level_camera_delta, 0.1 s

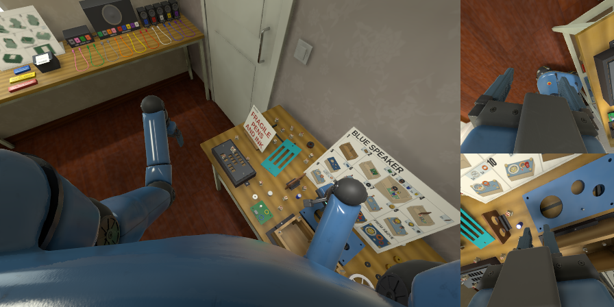R 348 695 187, 12 99 11, 35 7 -94, 26. L -278 700 480, 0 100 0, 98 0 -17, 94. Base. Camera 1586, 0 86 51, 100 0 0

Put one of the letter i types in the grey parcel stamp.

R550503466498536499500 L500500500 B500500500
